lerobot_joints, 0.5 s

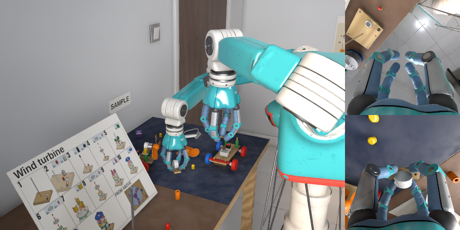R joints 82 12 -78 70 81 -82 -4, 463 29 54, 0 0 -100, 22 98 0, 28, tips 0 -20 122, 23 0 123, 0 21 123, -21 0 123. L joints 138 101 -107 137 -56 90 -45, 268 321 327, 1 0 -100, -22 -97 0, 18, tips 0 16 123, 16 0 124, 0 -16 123, -16 0 124. Torso joints 422. Base. Camera 163 1103 689, 25 -89 -37, -96 -27 -1
{"right_j1.pos": 81.6, "right_j2.pos": 12.1, "right_j3.pos": -77.8, "right_j4.pos": 69.8, "right_j5.pos": 80.5, "right_j6.pos": -81.9, "right_j7.pos": -4.1, "right_grip.pos": 22, "right_thumb_x.pos": 0.0, "right_thumb_y.pos": -20.4, "right_thumb_z.pos": 122.4, "right_index_x.pos": 23.3, "right_index_y.pos": 0.0, "right_index_z.pos": 122.5, "right_middle_x.pos": 0.0, "right_middle_y.pos": 20.8, "right_middle_z.pos": 122.7, "right_ring_x.pos": -21.3, "right_ring_y.pos": 0.0, "right_ring_z.pos": 122.6, "left_j1.pos": 137.6, "left_j2.pos": 101.0, "left_j3.pos": -106.9, "left_j4.pos": 137.4, "left_j5.pos": -56.1, "left_j6.pos": 90.5, "left_j7.pos": -44.8, "left_grip.pos": 14, "left_thumb_x.pos": 0.0, "left_thumb_y.pos": 15.7, "left_thumb_z.pos": 123.0, "left_index_x.pos": 16.1, "left_index_y.pos": 0.0, "left_index_z.pos": 123.7, "left_middle_x.pos": 0.0, "left_middle_y.pos": -15.7, "left_middle_z.pos": 123.2, "left_ring_x.pos": -16.0, "left_ring_y.pos": 0.0, "left_ring_z.pos": 123.7, "t1.pos": 422.0, "forward.pos": 0.0, "left.pos": 0.0, "turn_left.pos": 0.0}

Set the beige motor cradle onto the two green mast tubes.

{"right_j1.pos": 78.8, "right_j2.pos": 20.7, "right_j3.pos": -76.1, "right_j4.pos": 85.2, "right_j5.pos": 78.9, "right_j6.pos": -84.5, "right_j7.pos": 23.8, "right_grip.pos": 10, "right_thumb_x.pos": 0.0, "right_thumb_y.pos": -13.4, "right_thumb_z.pos": 119.5, "right_index_x.pos": 12.8, "right_index_y.pos": 0.0, "right_index_z.pos": 118.1, "right_middle_x.pos": 0.0, "right_middle_y.pos": 9.4, "right_middle_z.pos": 117.9, "right_ring_x.pos": -10.9, "right_ring_y.pos": 0.0, "right_ring_z.pos": 117.9, "left_j1.pos": 137.6, "left_j2.pos": 101.0, "left_j3.pos": -106.9, "left_j4.pos": 137.4, "left_j5.pos": -56.2, "left_j6.pos": 90.5, "left_j7.pos": -44.7, "left_grip.pos": 14, "left_thumb_x.pos": 0.0, "left_thumb_y.pos": 15.6, "left_thumb_z.pos": 123.0, "left_index_x.pos": 15.7, "left_index_y.pos": 0.0, "left_index_z.pos": 123.8, "left_middle_x.pos": 0.0, "left_middle_y.pos": -16.2, "left_middle_z.pos": 123.3, "left_ring_x.pos": -16.1, "left_ring_y.pos": 0.0, "left_ring_z.pos": 123.6, "t1.pos": 422.0, "forward.pos": -0.1, "left.pos": 0.0, "turn_left.pos": 0.0}
